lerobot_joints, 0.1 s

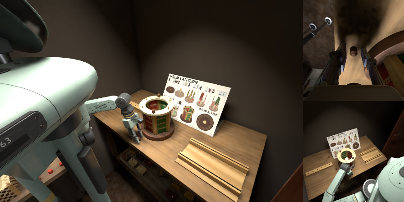R joints -55 77 87 144 89 89 23, 482 -141 25, -9 -24 -97, 93 -36 0, 36. Torso joints 610. Base. Camera -72 -377 631, 83 21 -52, 20 -98 -7
{"j1.pos": -55.4, "j2.pos": 76.6, "j3.pos": 86.8, "j4.pos": 143.7, "j5.pos": 89.4, "j6.pos": 88.7, "j7.pos": 22.9, "grip.pos": 30, "t1.pos": 610.4, "forward.pos": 0.0, "left.pos": 0.0, "turn_left.pos": 0.0}

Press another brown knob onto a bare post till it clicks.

{"j1.pos": -55.4, "j2.pos": 76.6, "j3.pos": 86.9, "j4.pos": 143.7, "j5.pos": 89.5, "j6.pos": 88.6, "j7.pos": 22.6, "grip.pos": 0, "t1.pos": 610.4, "forward.pos": 0.2, "left.pos": -0.1, "turn_left.pos": 0.0}
